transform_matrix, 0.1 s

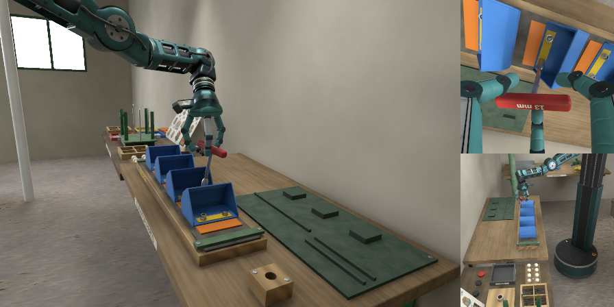R 529 -305 1041, 3 -2 -100, 85 52 1, 58, tips 0 -37 152, 32 19 152, -33 19 153. Base. Camera -225 -613 1242, 92 28 -26, 31 -95 4
matrix: -0.524 0.851 0.026 0.529 0.851 0.525 -0.020 -0.305 -0.031 0.011 -0.999 1.041; gripper: 0.058; thumb: 0.000 -0.037 0.152; index: 0.032 0.019 0.152; middle: -0.033 0.019 0.153
base: 0.000 0.000 0.000

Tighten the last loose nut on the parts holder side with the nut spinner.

matrix: -0.524 0.851 0.026 0.527 0.851 0.525 -0.020 -0.307 -0.031 0.012 -0.999 1.042; index: 0.032 0.018 0.152
